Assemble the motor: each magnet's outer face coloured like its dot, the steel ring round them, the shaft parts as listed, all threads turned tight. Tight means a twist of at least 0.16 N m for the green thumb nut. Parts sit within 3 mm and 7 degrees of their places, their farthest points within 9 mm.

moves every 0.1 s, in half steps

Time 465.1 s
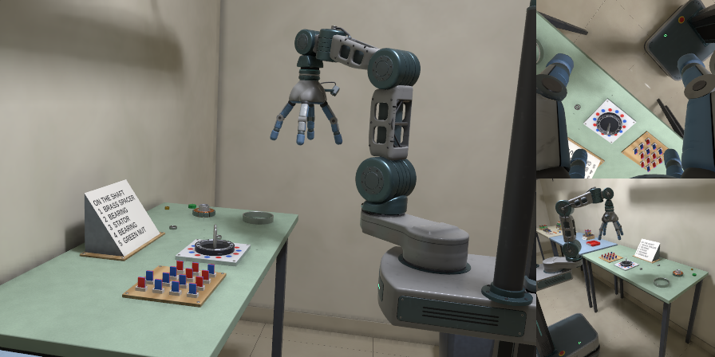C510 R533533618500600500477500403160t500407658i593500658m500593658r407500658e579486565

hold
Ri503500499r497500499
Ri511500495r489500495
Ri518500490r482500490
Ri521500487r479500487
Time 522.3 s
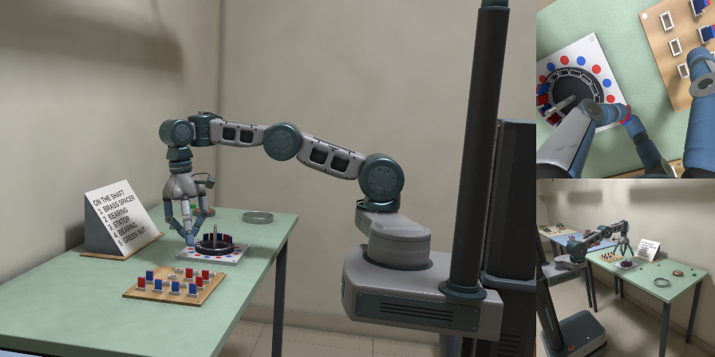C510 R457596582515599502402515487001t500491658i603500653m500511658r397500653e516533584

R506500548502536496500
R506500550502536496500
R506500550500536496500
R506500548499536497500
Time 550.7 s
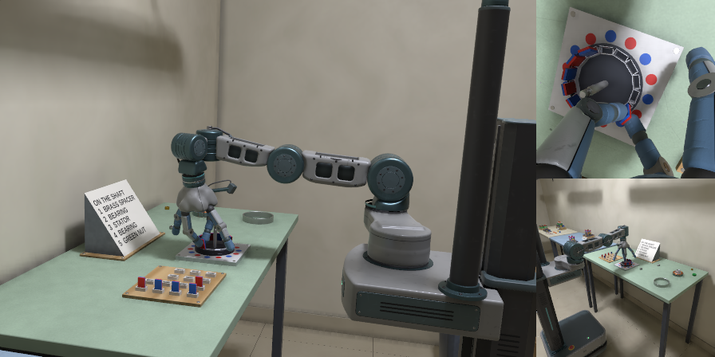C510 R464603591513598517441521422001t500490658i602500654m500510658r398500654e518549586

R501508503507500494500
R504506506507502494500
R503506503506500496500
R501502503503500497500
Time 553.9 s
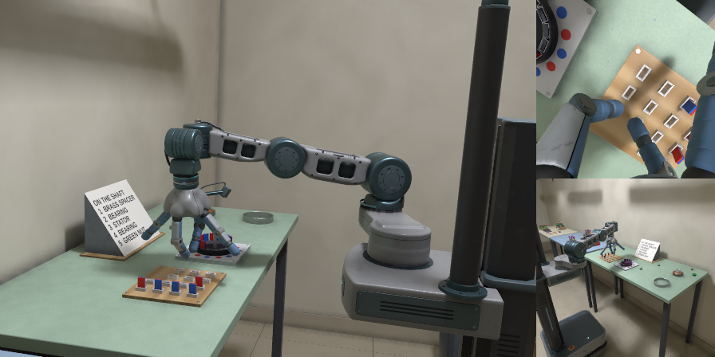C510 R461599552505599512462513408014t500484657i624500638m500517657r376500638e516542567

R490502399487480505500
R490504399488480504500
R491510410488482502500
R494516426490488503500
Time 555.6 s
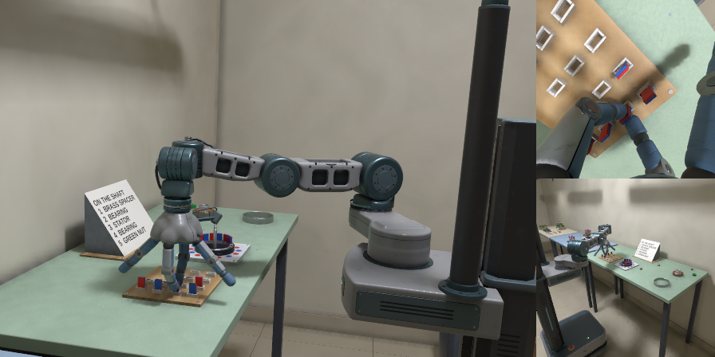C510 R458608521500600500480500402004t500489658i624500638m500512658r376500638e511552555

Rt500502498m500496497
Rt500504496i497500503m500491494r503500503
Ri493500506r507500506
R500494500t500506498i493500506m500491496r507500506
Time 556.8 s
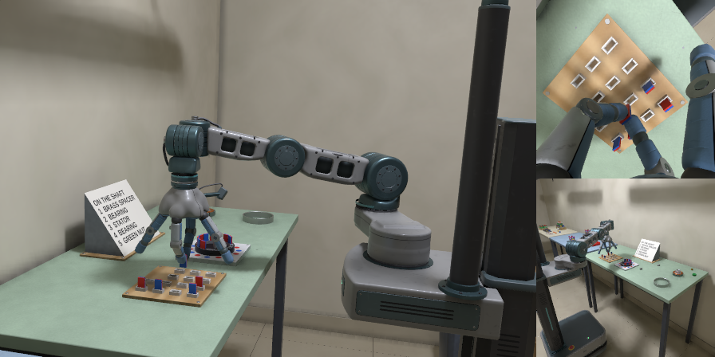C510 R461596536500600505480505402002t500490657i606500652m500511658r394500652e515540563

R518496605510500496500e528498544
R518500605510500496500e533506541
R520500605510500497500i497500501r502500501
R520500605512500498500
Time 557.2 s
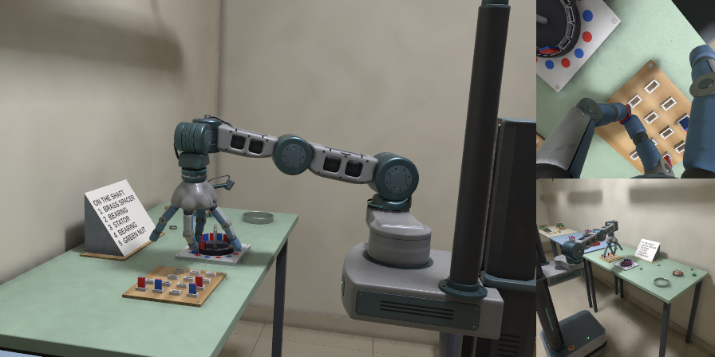C510 R465596559502599512481512403002t500490657i605500652m500511658r393500651e521541572

R519502607512502498500
R517504600510502497500i499500501r503500501e521518539
R516504593510500497500
R514506577
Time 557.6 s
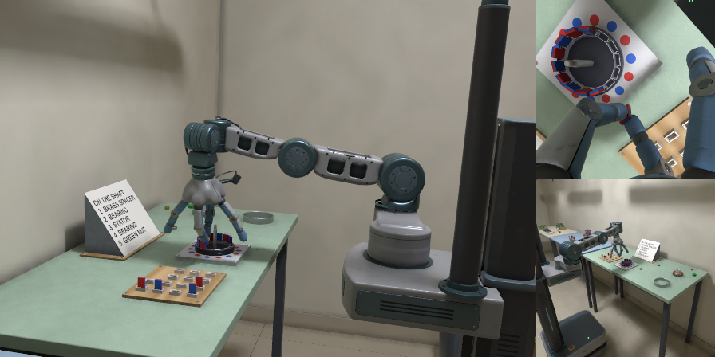C510 R468596580504598519480519404002t500490657i602500653m500511658r397500653e525544581

R510512556504500500500
R506516533
R504520512
R499518502
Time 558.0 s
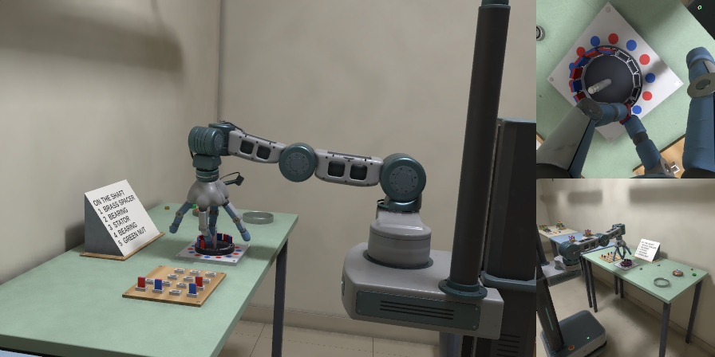C510 R469599588504598520480521404002t500490657i602500654m500511658r397500653e526548585

hold
hold
hold
hold
R500508500
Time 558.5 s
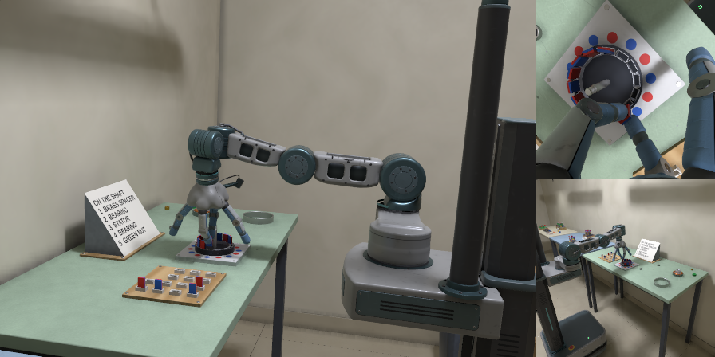C510 R469601588504598521480521404002t500490657i602500654m500511658r397500653e526549585

R501516498
R501516498
R500512500503500499500
R501510503505500498500
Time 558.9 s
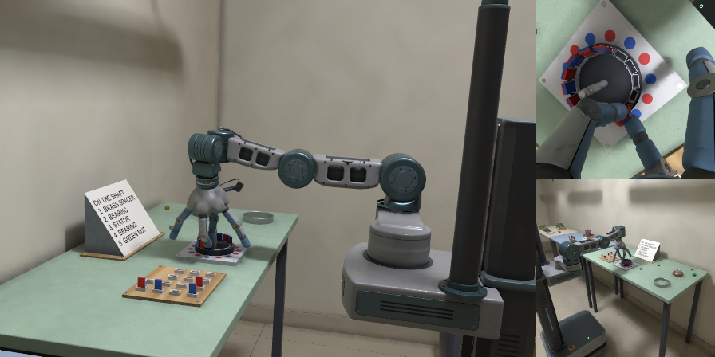C510 R469603588504598521480522404002t500490657i602500654m500511658r397500653e526552584

R500508504507500499500
R500506504509500499500
R500504504509500499500
R501504503
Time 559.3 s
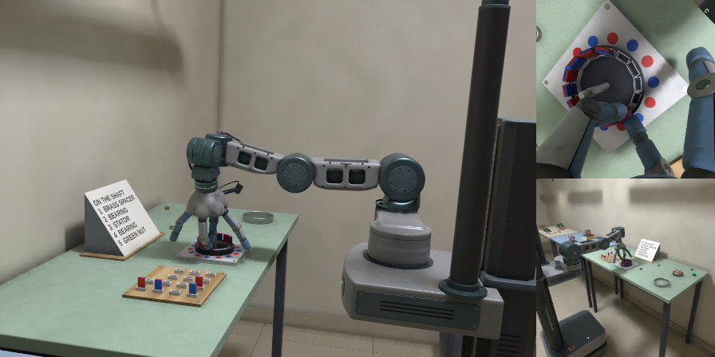C510 R469605589505596526481526405002t500490657i602500654m500510657r397500653e525554583

hold
hold
hold
Rt500504498m500494497
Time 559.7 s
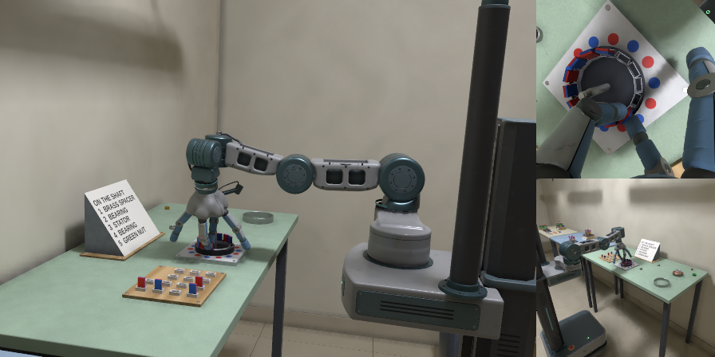C510 R470605589505596527481528406002t500490658i602500654m500510657r397500653e525555583

Rt500501499m500498499
Rt500499500m500501500
Rt500497500m500503500
Rt500495500m500505500
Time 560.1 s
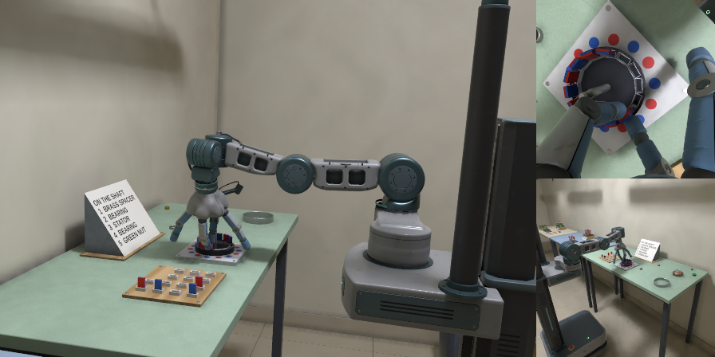C510 R470605589505596527481528406006t500487658i602500654m500512658r397500653e525555583

Ri511500494m500505500r490500494
Ri514500491r487500492
Ri516500488r487500492
R500498500i512500491r490500492
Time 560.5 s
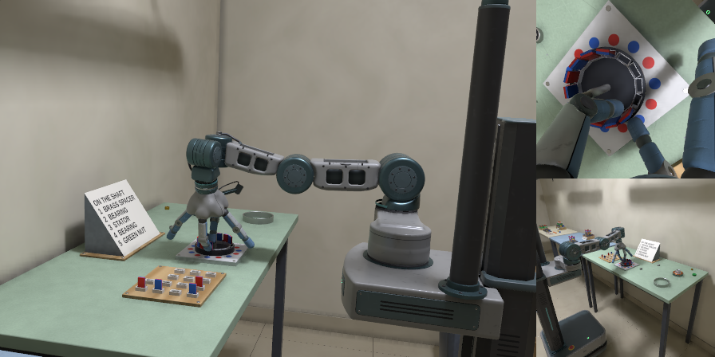C510 R470605589505596527481528406014t500483658i613500647m500517658r388500647e525555583

R500488500i506500495r491500493
R501478498i504500496r493500494
R501474492i503500497
R501478483
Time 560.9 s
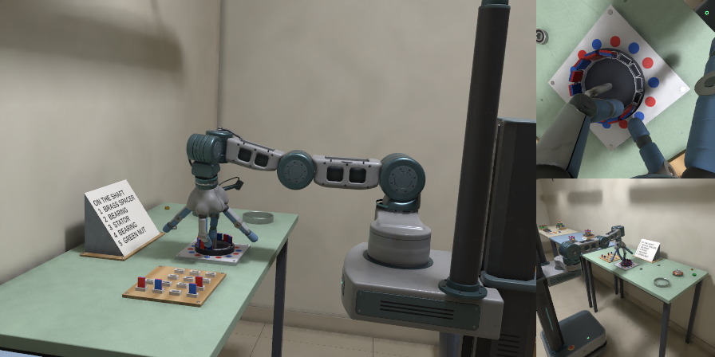C510 R470602589505596527481528406015t500483658i622500640m500517658r377500639e525551583

R499484461496500500500
R499490439493500501500
R499494418488500502500
R501496403486500503500
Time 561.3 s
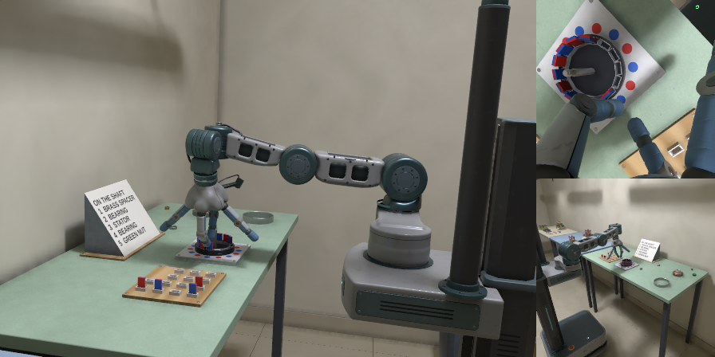C510 R470599577504597523480523405015t500483658i624500639m500517658r376500638e526547578

R501498397486500503500
R501498397484500502500
R499500398484500502500
R499500398483500504500
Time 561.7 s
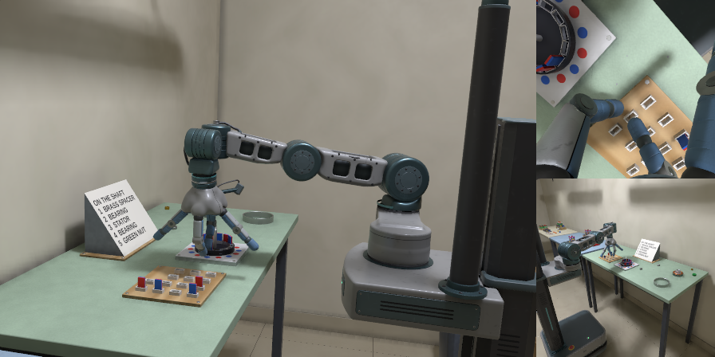C510 R470599555502599512480513403015t500483658i624500639m500517658r376500638e526544570

R501504397483500504500
R502508401484500502500
R499514418488500502500
R500518437492500503500
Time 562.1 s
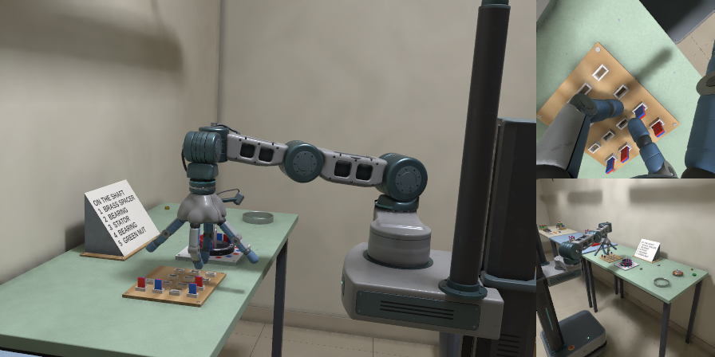C510 R470600535500600502480502402015t500483658i624500639m500517658r376500638e526544562

R500524463495500502500
R500530485
R499530497
R500524500
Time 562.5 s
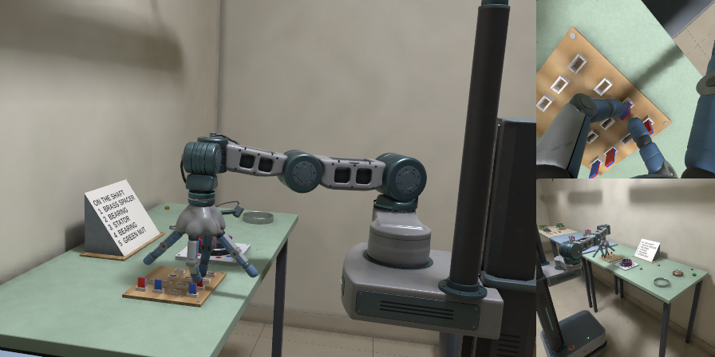C510 R470605530500600500480500402015t500483658i624500638m500517658r376500638e525550560

R502512501
hold
hold
hold
Rt500506500m500495500
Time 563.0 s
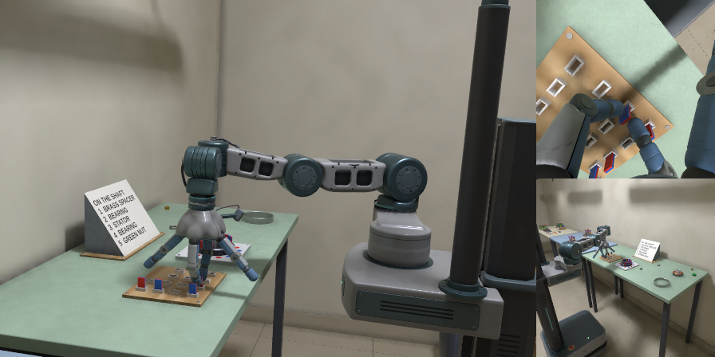C510 R470608530500600500480500402015t500483658i624500638m500517658r376500638e525552560

hold
Rt500506500m500494500
Rt500506500m500494500
R500498500t500502500m500497500
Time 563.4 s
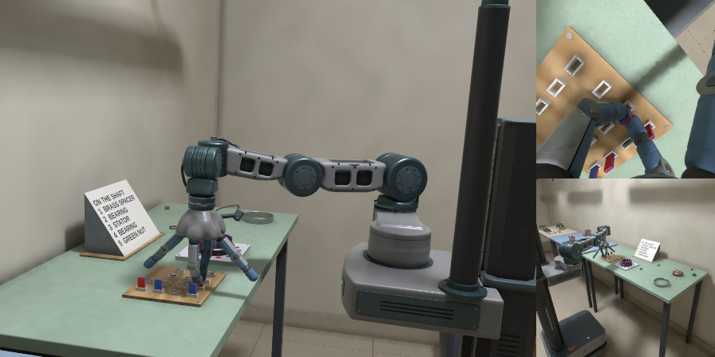C510 R470608530500600500480500402003t500490659i624500638m500512658r376500638e525552560

R500490500t500504497m500495496r501500501
R499480502t500506496i496500503m500491494r504500504
R500466506500498500500i493500506r507500506
R502458516503496499500t500506497m500491496r507500506
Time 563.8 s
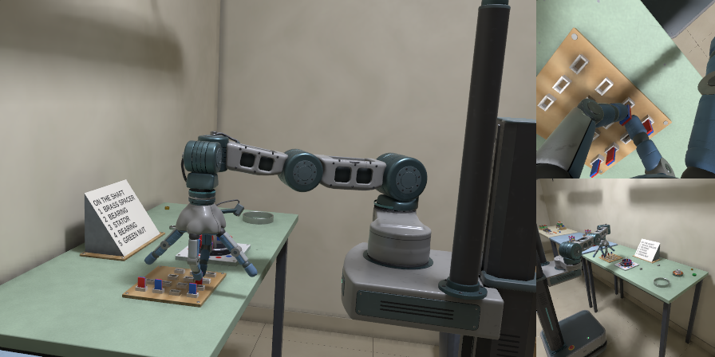C510 R470604530500600500480500402002t500491658i620500641m500511657r379500641e526548561

R504458543505490498500i493500505r507500505
R506464570507484499500i493500505r507500505
R509476594509478499500i493500505r507500505e519482538
R511486604512476498500i493500505r507500505e525496538
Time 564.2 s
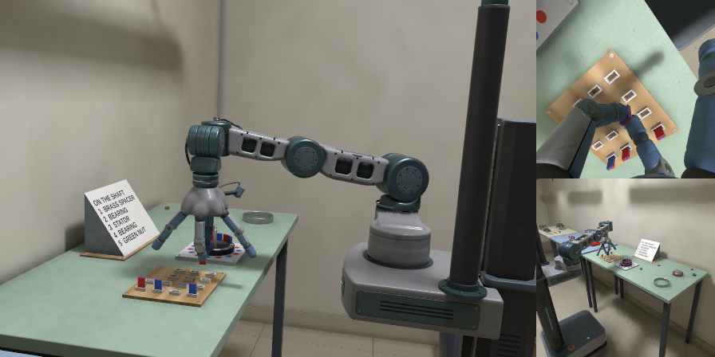C510 R471596543500600505491505401002t500491658i612500648m500511658r388500648e528541566

R513494607513474499500i493500505r507500504e521508539
R510498608513474499500e521514539
R509502610513474501500e525520540
R512502609513476501500i499500500r504500502e525528538
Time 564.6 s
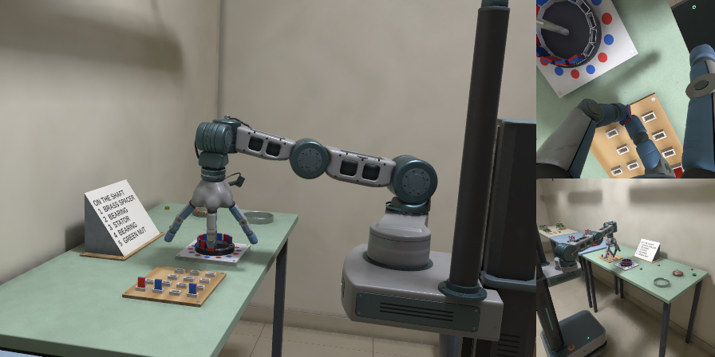C510 R473596566498599513510514401002t500491658i606500652m500511658r395500652e532544575

R511502600513478501500e520526536
R510508591511480500500
R506510570506486500500i497500501
R504512547504494502500
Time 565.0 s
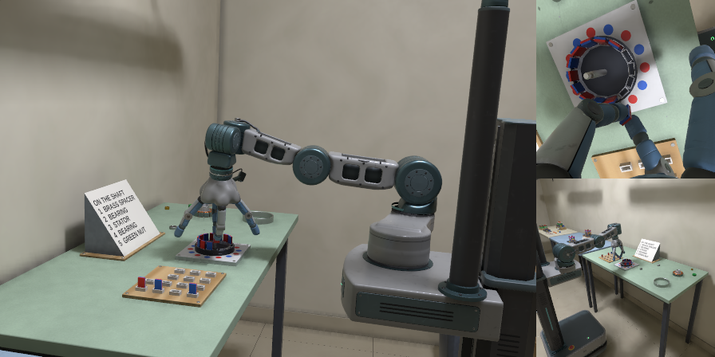C510 R475597586495598520524520405002t500491658i604500652m500511658r398500653e535548582

R502518522
R501522507
R500516500
hold
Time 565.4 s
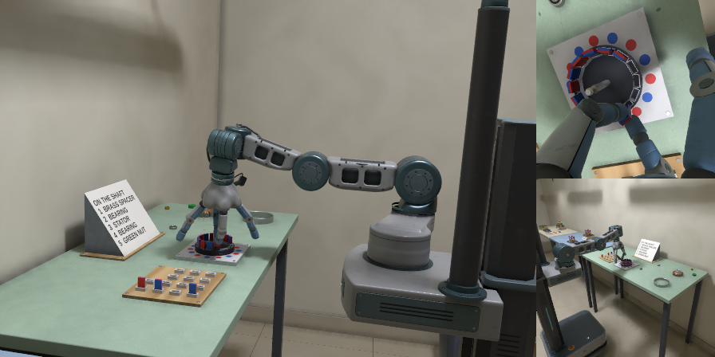C510 R475601588495598520524521405002t500491658i602500653m500511658r398500653e536552584

hold
hold
R500506500
R499510497499500497500
R498508499
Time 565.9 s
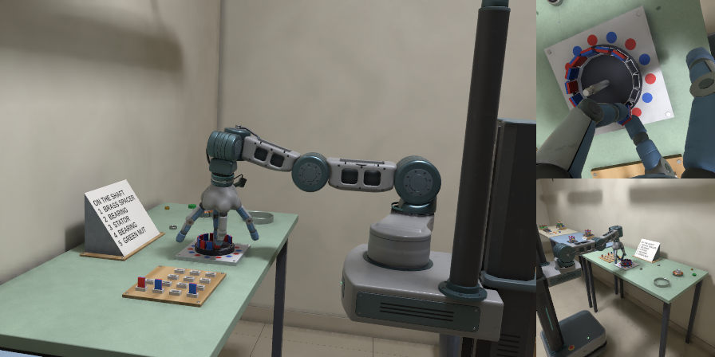C510 R475602588495598520524521405002t500491658i602500653m500511658r398500653e535553584

hold
hold
hold
R501492498
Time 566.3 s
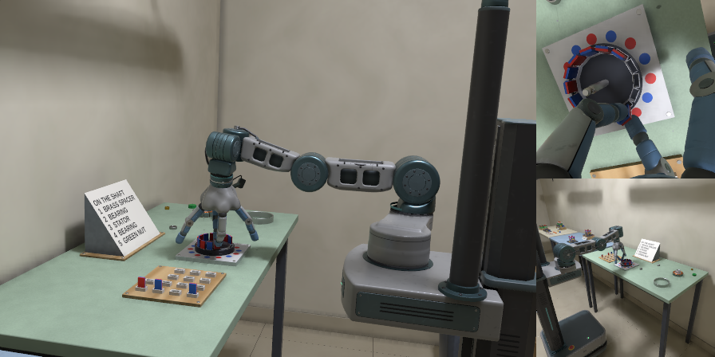C510 R475602588496598520524520405002t500491658i602500653m500511658r398500653e535553584

R501482498
R500474500
R500468500498500499500e507474499
R501454498490500498500e515448506
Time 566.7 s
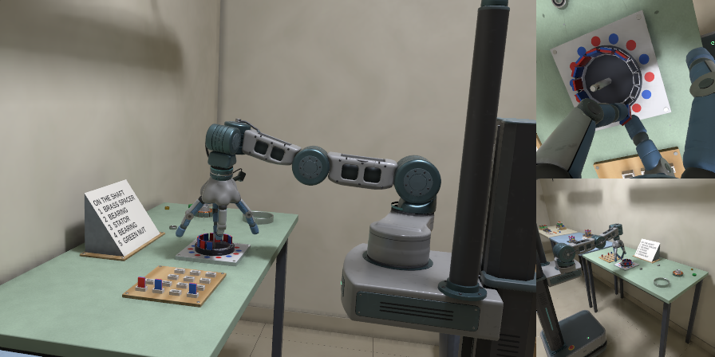C510 R475597588496598519524520405002t500491658i602500653m500511658r398500653e535549584

R502438494482500497500
R502432496476500496500
R500434494476500496500e519402516
R500448494482500497500
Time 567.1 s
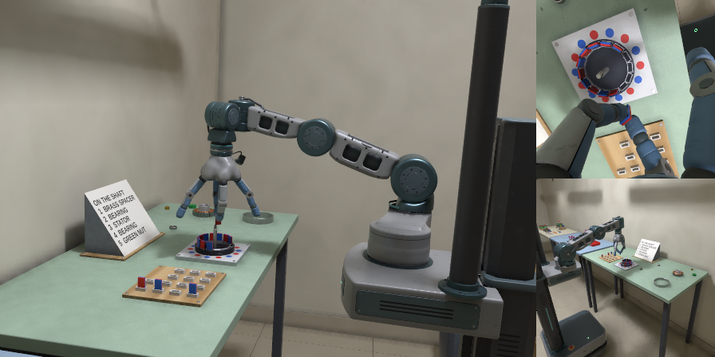C510 R476583586499600503525503403002t500491658i602500653m500511658r398500653e538530587

R502464496490500498500m500490495
R499484497
R500494500
hold
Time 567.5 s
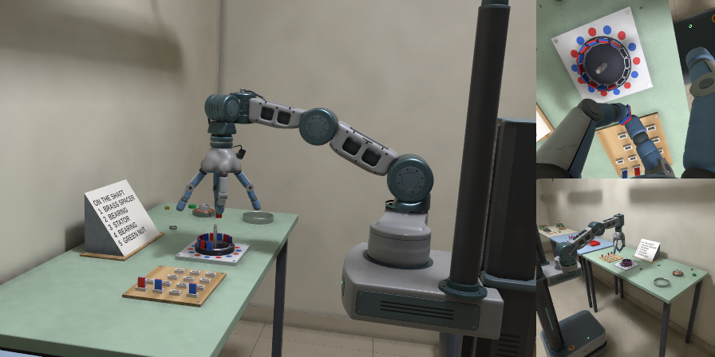C510 R476579586500600500525500403002t500491658i602500653m500511658r398500653e539523588

hold
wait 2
R496498498
R490494498500498500500
R484488498500496500500
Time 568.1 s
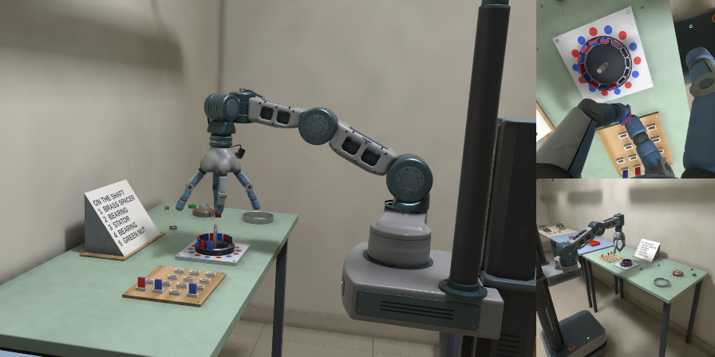C510 R475579586500600500525500403002t500491658i602500653m500511658r398500653e538523588

R480482496500494500500
R478482495500492500500e495482491
R477484493500492500500e499486487
R480484492500494500500e500488485
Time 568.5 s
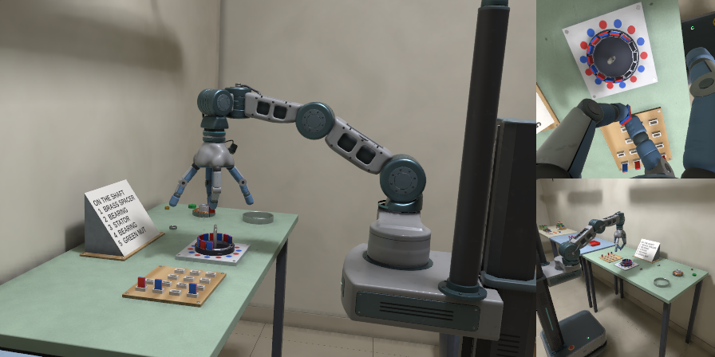C510 R471576585500600500530500405002t500491658i602500653m500511658r398500653e536519587

R479486494502496501500e498490484
R483490493502496501500e501494483
R488490493502494501500e503496482
R489492495e506492479
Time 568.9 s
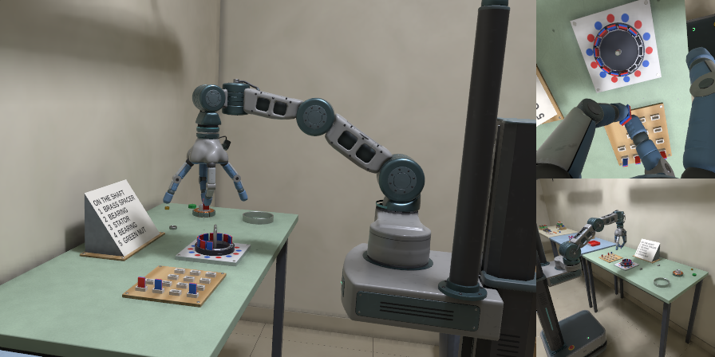C510 R467573583501600500533500406002t500491658i602500653m500511658r398500653e536517583

R491494496499498502500e506498481
R492496494499498502500
R493496497
R494498500502498501500e501456483
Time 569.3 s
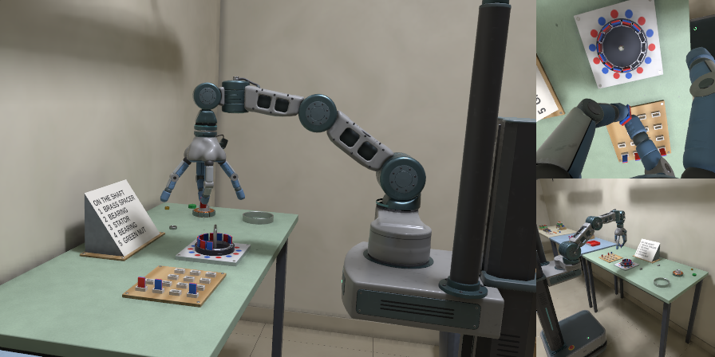C510 R465573582500600499535499406002t500491658i602500653m500511658r398500653e536515581

R494498498
R497496497503496499500
R495498496500496500500e491424490
R496500494500496500500e491404485
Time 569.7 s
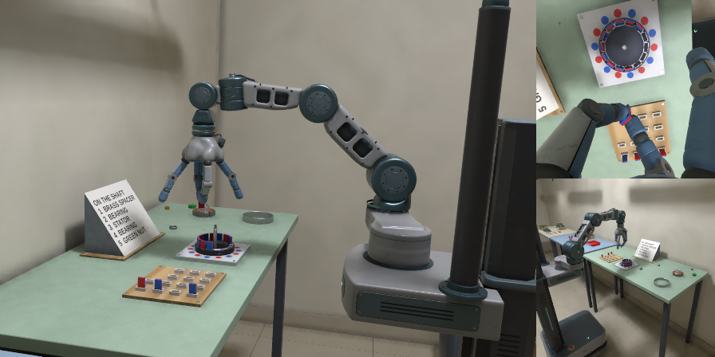C510 R464572583500600500537500407002t500491658i602500653m500511658r398500653e536505579

R497504486502496501500e493424475
R503506488502496501500e494458474
R506504492500496500500e494470474
R506508492500496500500e497476471
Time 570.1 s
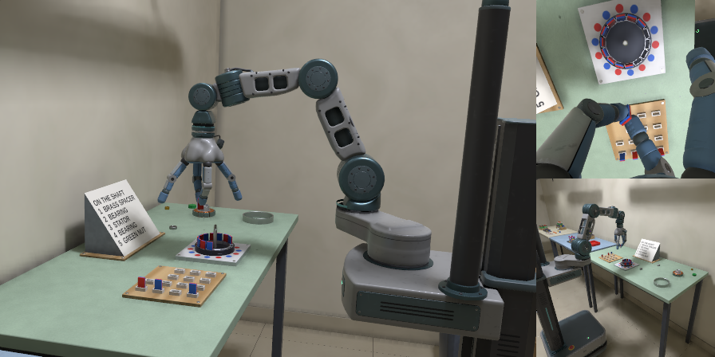C510 R464573581499600500539500408001t500491658i602500653m500511658r398500653e535493574

R510510491503496499500e498480469
R518512494503496499500e502482468
R520514498t500505498e504486469
R521514502500502500500e505490472
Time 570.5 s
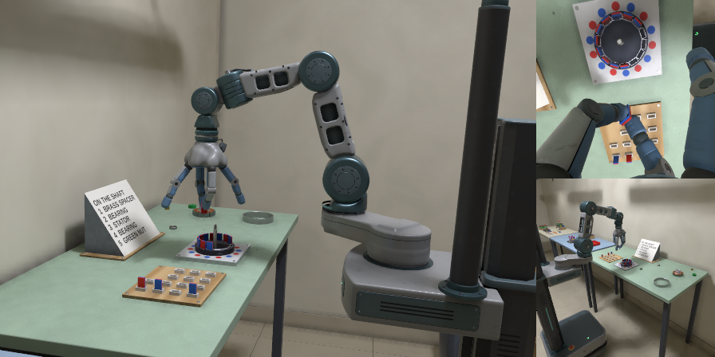C510 R467575579500600500542500409002t500491658i602500653m500511658r398500653e535489568

R522514509500508500500e505492476
R522512515500512500500e506494481
R520510519500514500500e504496484
R520506519501514498500e503498486
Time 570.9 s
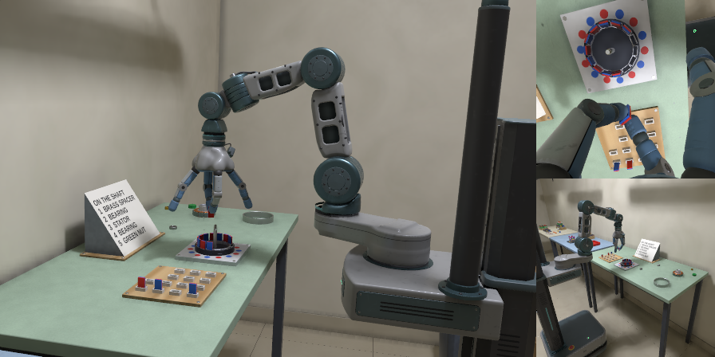C510 R471578582499600500535500406002t500490658i602500653m500511658r398500653e537488563

R518506518501514498500e505498489
R517504518500512500500e503498493
R514502514500510500500e503498493
R509502510500508500500
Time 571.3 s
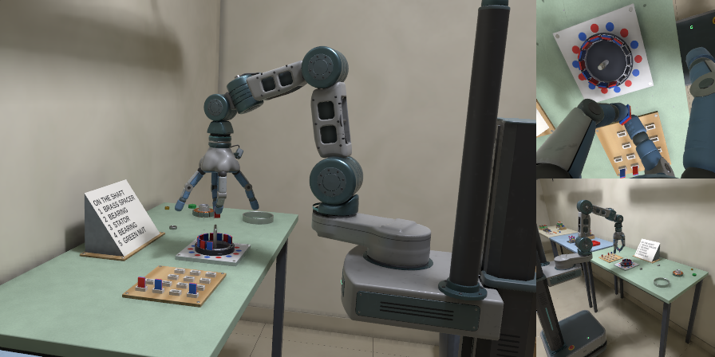C510 R475579585500600500527500404002t500490658i602500653m500511658r398500653e538487561

R505502504
hold
hold
hold
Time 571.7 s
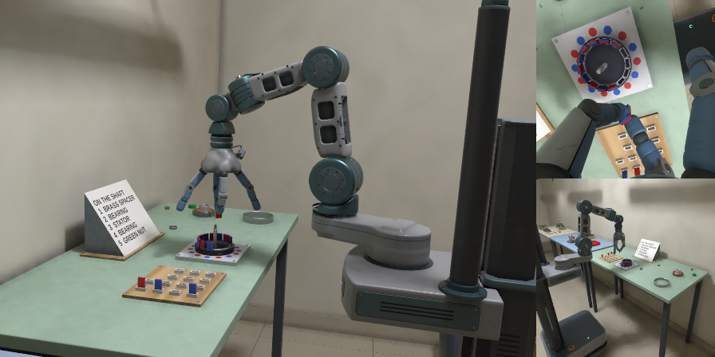C510 R476580586500600500525500403002t500490658i602500653m500511658r398500653e538487561

R499512502504500500500
R498526504510500502500
R498544506517502505500
R500556506524502505500
